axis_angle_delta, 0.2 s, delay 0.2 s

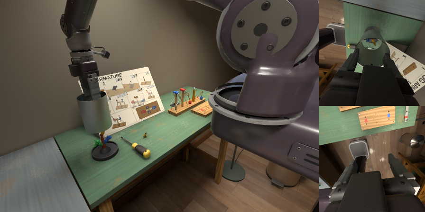R 331 -323 350, 0 0 -100, 0 -100 0, 94. L 551 279 266, 0 0 -100, 100 1 0, 73. Base. Camera -14 450 466, 68 -59 -43, -67 -74 -4

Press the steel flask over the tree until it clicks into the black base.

right position: 0.0 0.0 0.0
left position: -0.1 0.0 -5.0; gripper: 7.7
base: 0.0 0.0 0.0
